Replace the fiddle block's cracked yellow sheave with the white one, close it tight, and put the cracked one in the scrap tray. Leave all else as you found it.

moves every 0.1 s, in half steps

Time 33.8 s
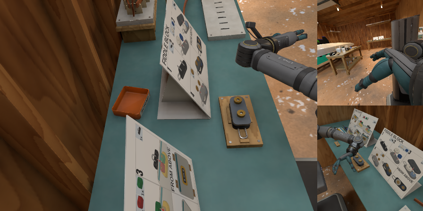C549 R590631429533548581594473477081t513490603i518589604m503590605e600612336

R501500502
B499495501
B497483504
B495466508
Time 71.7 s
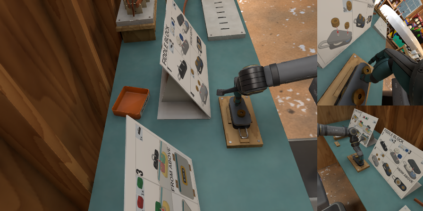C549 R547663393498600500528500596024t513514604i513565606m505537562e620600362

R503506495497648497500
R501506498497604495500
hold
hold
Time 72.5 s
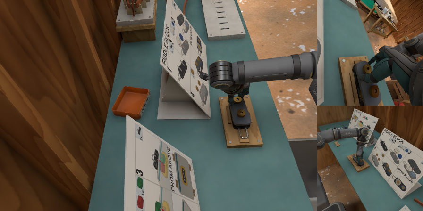C549 R547664392500600500582500558024t513514604i513565606m505537562e605611370

R500500500500516500500t500501500i500498500
R500500500500518500500t500505500i500494500
hold
Rt500505500i500494500
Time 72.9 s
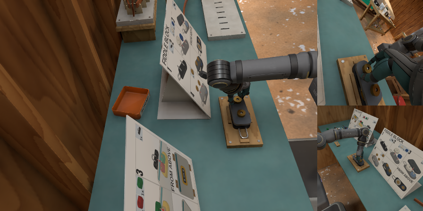C549 R547664392500600500586500551019t513517604i513561606m505537562e604611371

Rt500504500i500494500
Rt500504500i500494500
Rt500504500i500499499
Rt499504500i500500499
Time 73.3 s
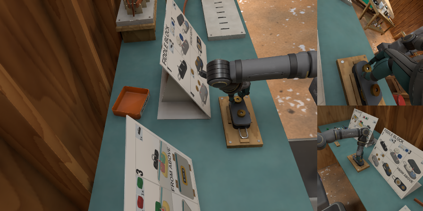C549 R547664392500600500586500550013t513522605i513558606m506537562e604611371

Rt499502500
Rt500503499i501491499
Rt501507498i502486497m500500497
Rt501511497i502483496
Ri502485496
R498498500500466500500m500500497
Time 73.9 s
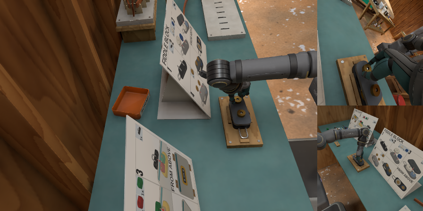C549 R547664392500600500586500550011t513523604i513556606m506537560e604611371

R499498502498418500500
R499498502500372500500m500500497
R499498502500346500500m500500497
R499498502502336500500e625408462
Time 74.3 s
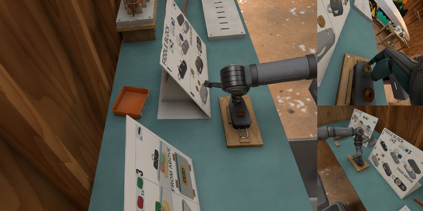C549 R547664392500600499550501587012t513523604i513556605m506537556e614604364

R498498500502334500500
R498498500502334501500m500500498
R500500500502334501500
R500500500500334500500
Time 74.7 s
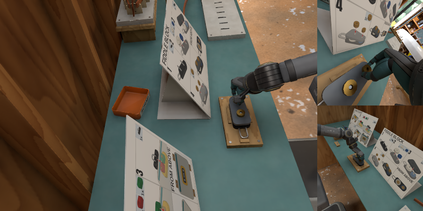C549 R547663392500600500464500593012t513521605i513555605m506537554e632588366

R501502498500336500500t501513497i501489497m500501499
R500502498498354500500
R500500498499380502500
R498498499499404502500
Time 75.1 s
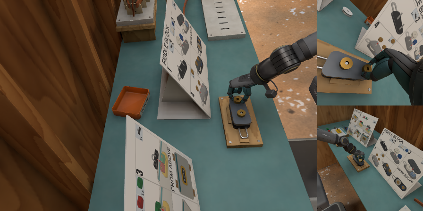C549 R547664392502600500410502545012t514522605i512555605m506538553e639577385

R498498500499420502500
R498498500500424502500
R499498502500426502500
R498498500499426502500
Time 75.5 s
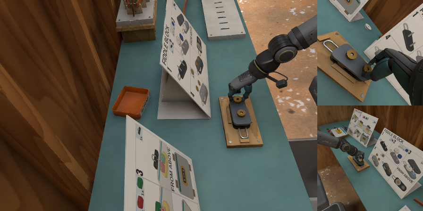C549 R547664392501600501400501495012t514522605i512555606m506538553e639575396

R496498501498426500500
R496498499496422501500e472508536
R496498499496402499500
R496498499496374499500
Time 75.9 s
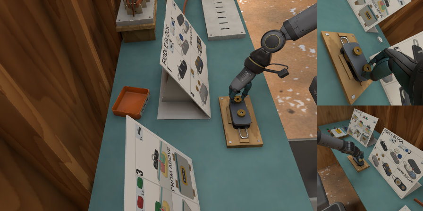C549 R547664392500600502411501455012t514522605i512556606m506538553e636576401

R496498499496352499500
R498498499496340501500
R498498499496336499500
R500498500496334499500
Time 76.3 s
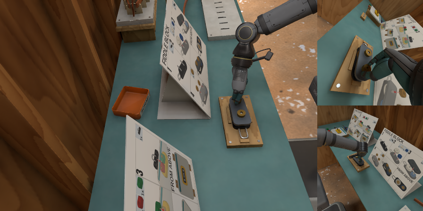C549 R547664391499600502472501404012t515522605i512555606m506538553e622583408

R499498502497336497500
R499500504498336499500t498512496
R499500504500336498500
R501500504500342498500
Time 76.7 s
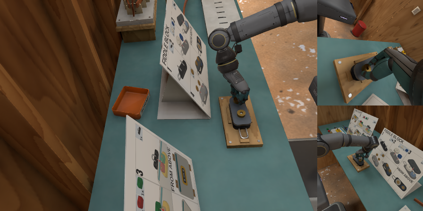C549 R547664391498600500557501418012t515522604i512556606m506538553e606597409

R500500502499380496500
Rt497511497i502486496
R499498502
hold
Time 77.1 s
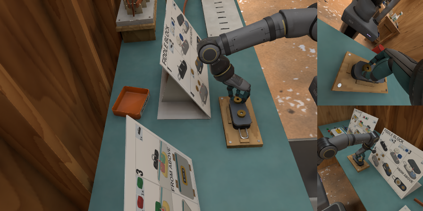C549 R547664391500600499590500457012t514523604i512556606m506538553e599605405

R499498502502498500500
hold
hold
hold
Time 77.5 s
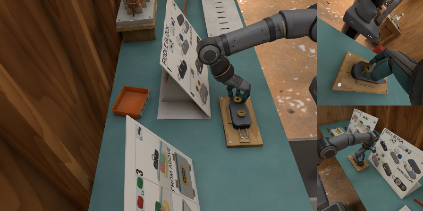C549 R547664392500600500591500458012t513523604i512556606m506538553e599605405

Rt499506499i501492498
Rt500501500i500499500
Rt500499500i500501500
Rt500498500i500501500
Rt500497500i500501500
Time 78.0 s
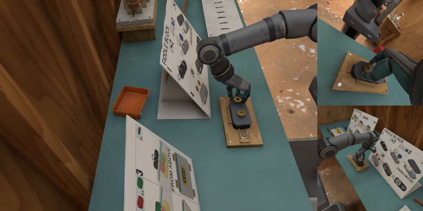C549 R547663392500600500591500458015t513521604i512559606m506538553e599605405

Rt500497500i500502500
Rt500493500i501508499m500499503
Rt500495500m500499506
Ri501504499m500498506
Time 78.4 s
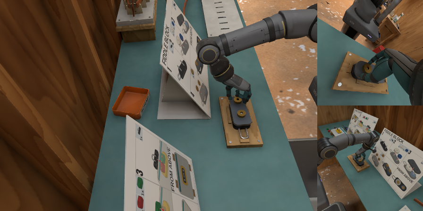C549 R547663392500600500591500458023t513516604i513566605m506537557e599606405

Rt500498500m500500506
R500500500498522500500i500499500
R500500500498566500500
R498498500500612500500m500500501
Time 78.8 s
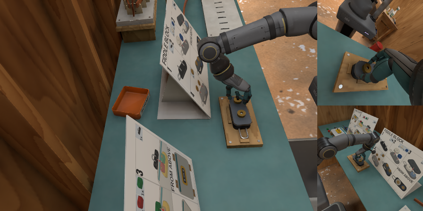C549 R547664391500600500582500443024t513514604i513565605m506537561e600604406

R498498500500644500500e565418529
R496498501500658500500
R497498503498662500500
R497496505498664500500
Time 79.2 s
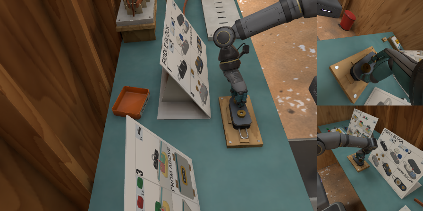C549 R547664391500600501514501401024t513514604i513565605m506537562e611591410

R499496504498664500500
R500498506498664500500
R501498506498664500500
R502500508498652500500
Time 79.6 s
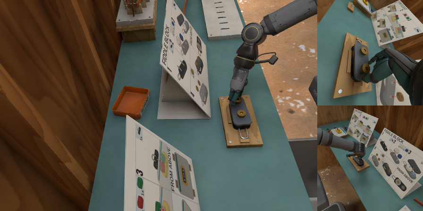C549 R546664392501600500433501426024t513514604i513565605m506537562e627579406

R501498506498628500500
R501498504500604502500
R499498502500586502500
R498498500500578502500
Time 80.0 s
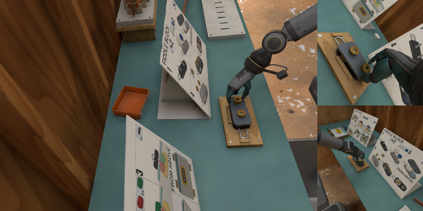C549 R547664393501600500403501475024t513514604i513565605m506537562e637575401

R498498499500574502500
R498498499500574502500
R500498498500572502500
R498498500500574502500
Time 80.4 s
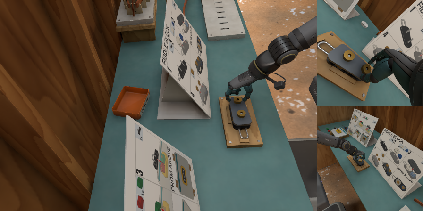C549 R547664392501600500400501509024t513514604i513565605m506537562e639575396

R499498502500592500500e493512434
R497496505500620502500
R497496503502644501500
R499494502504656501500
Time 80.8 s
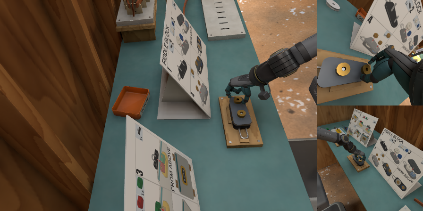C549 R547664393501600499428501569024t513514604i513565605m506537562e637578384

R500496500502662501500
R504500499502662500500
R503502497500664500500
R505504495500662498500
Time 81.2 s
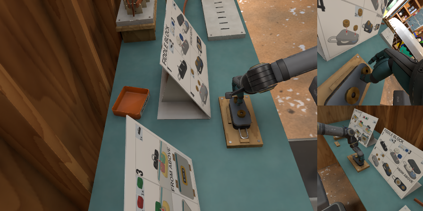C549 R547663393498600500506500600024t513514604i513565605m506537562e625589370

R502506493498662499500
R503506495497660497500
R503506497497628497500
R502504500497580495500
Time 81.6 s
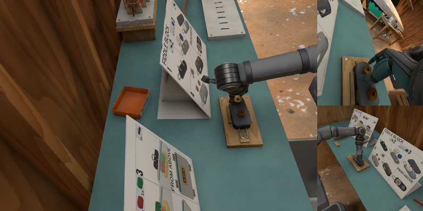C549 R547663392498600501576500565024t513514604i513565605m506537562e608604371

hold
R502502500
R500502502498504499500
R500500500
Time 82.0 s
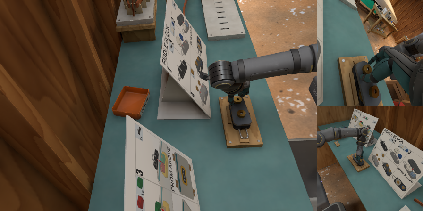C549 R547663392500600500582500558024t513514604i513565605m506537562e605607373

hold
R500500500498502500500
R502500500498506500500
R501500498500510500500t500504500i500497500
Rt500505500i500496500
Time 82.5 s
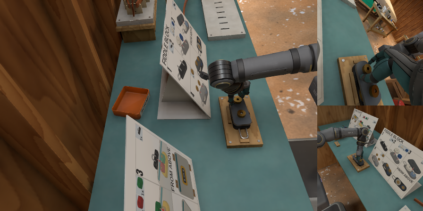C549 R547664392500600500583500556024t513514604i513565605m506537562e605608373

R500500500500506500500i500496500
Rt500504500i500496500
Rt500503500i500496500
Rt500503500i500496500
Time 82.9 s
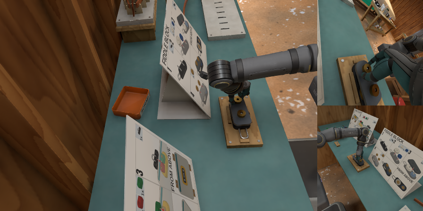C549 R547664391500600500585500553016t513520604i513559605m506537562e604608374

Rt500503500i500496500
Rt500504500i500501500
hold
Rt499500500i500498500
Rt500504499i501493499
Rt500509498i501488498m500500497
R500498500500486500500t501512497i502487497
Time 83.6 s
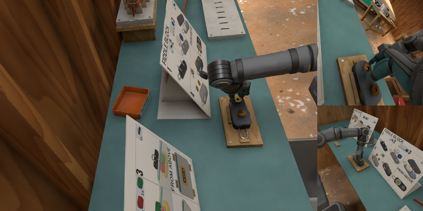C549 R547664391500600500585500553012t513523604i513557605m506537560e604608374

R498498500500442500500
R499498502500394500500t501512497i501488497m500500497
R499498502500358500500
R499498502502342500500m500500497
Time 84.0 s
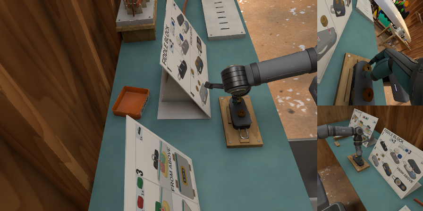C549 R547664391500600499547501588011t513523604i512557605m506537557e612601369

R499498502502336500500
R499498502502336501500m500500498
R498498500500336500500
R500500500500336500500m500500498
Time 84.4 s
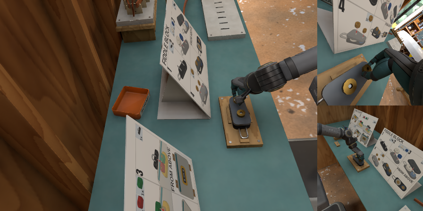C549 R547663392500600500461500592012t513522605i512556605m506537555e629586372

R500500498500336500500
R500502498499344502500
R500500498499368502500m500501499
R498498499499396502500
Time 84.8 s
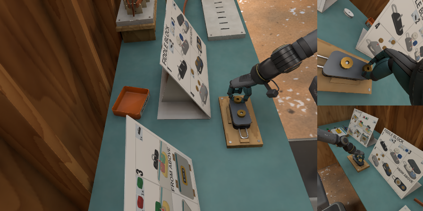C549 R547664391501600500407501536012t513522605i512556605m506537553e639576388

R498498499500416502500
R498498500500424502500
R499498502500426502500
R497498503500424502500
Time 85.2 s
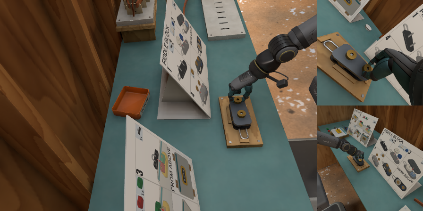C549 R548664391501600500400501495012t514523605i512556605m506538553e640575397

R496498501500422502500e482504542
R496498501499422502500
R496498499498408500500
R498498499498382500500t498512497
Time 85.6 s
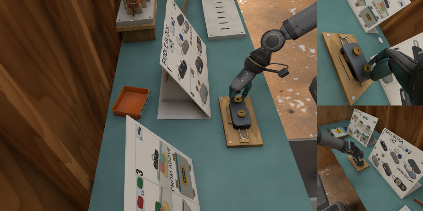C549 R547663391501600501412501453012t514522605i512556605m506538553e637576402

R498498499498358500500
R498498499496342501500
R498498500496336501500
R500500500498334499500
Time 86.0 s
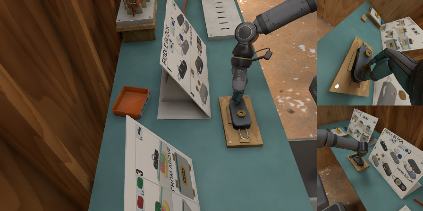C549 R547663391499600500474500403013t514521605i513555605m506538553e624582409

R500500502500334498500
R500502502500336498500
R500502502501336498500
R500502502502336500500
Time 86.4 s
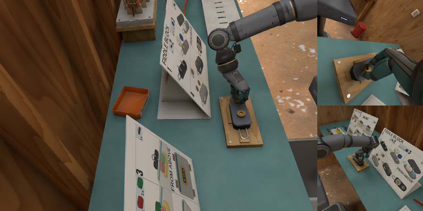C549 R547663391499600499559500419012t514522605i513555605m506538553e607596412

R500502502502362500500t499514496
R500500502503410497500
R500500502503456497500
hold
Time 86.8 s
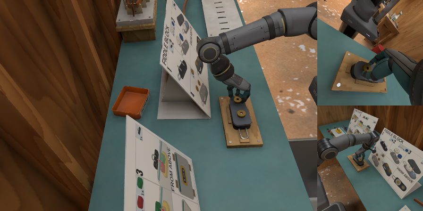C549 R547663391500600499590500456012t514523604i512557605m506538553e600605407

hold
hold
Rt499509498i502491498
Rt499503499i500497499
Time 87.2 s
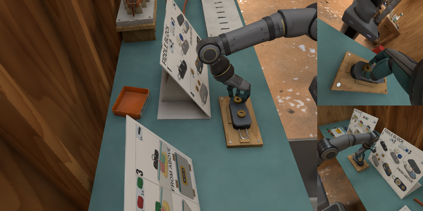C549 R547663391500600500590500457012t514523604i513557606m506538553e599606407

Rt500499500i500501500
Rt500499500i500501500
Rt500498500i500502500
Rt500498500i500502500
Rt500494500i500505500m500500501
Rt499493500i500505500m500499505
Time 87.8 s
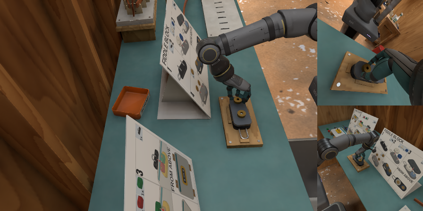C549 R547663391500600500590500457019t514518605i512562606m506538553e599606406

Rm500500505
Rm499500505
Rt499499500m499500505
hold
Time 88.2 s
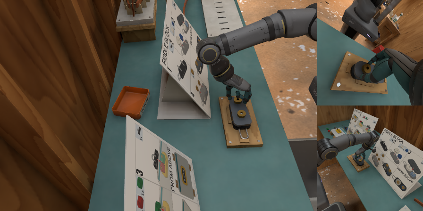C549 R547663391500600500590500457024t513514605i512564606m505537559e599606406

R500500500500506500500
R500500500500548500500
R498500500500594500500m500500501
R498498500500634500500
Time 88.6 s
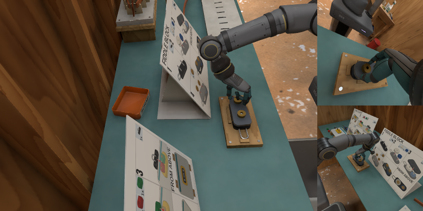C549 R547663391500600500576500435024t513514605i512565606m505537562e601603408

R499498502498654500500e580408529
R499498502498662500500
R497498503498664500500
R497498505498664500500
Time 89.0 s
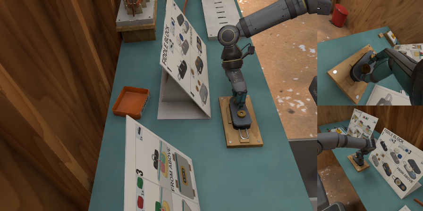C549 R547664391500600500512500401024t513514605i512565606m505537562e614589412

R498498507498664500500
R500498506500664500500
R500498506500660500500
R501498506498638500500
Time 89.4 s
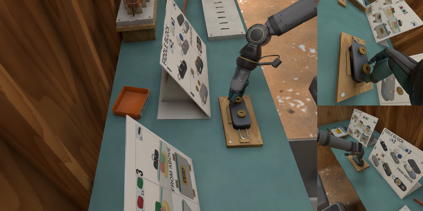C549 R547664391501600501424501435024t513514605i512565606m505537562e630578407

R501498504499612502500
R501498504500590502500
R500498502500580502500
R498498500500574502500
